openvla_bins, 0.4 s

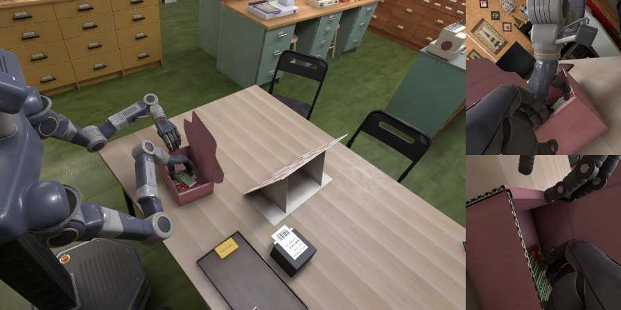R -213 93 1219, 32 83 46, 59 -55 59, 40, tips 15 19 124, 21 75 126, 3 71 126, -12 67 121, -28 70 109. L -284 -31 1265, 28 90 33, -45 -18 88, 31, tips 15 -24 125, 21 -70 126, 4 -70 126, -12 -70 122, -27 -72 110. Base. Camera 992, 11 -69 -71

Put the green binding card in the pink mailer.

129 114 112 128 128 128 134 128 119 129 128 136 128 128 136 128 128 135 128 128 136 128 128 128 128 128 128 128 76 128 128 128 127 128 127 127 128 127 128 128 128 128 128 128 128 128 128
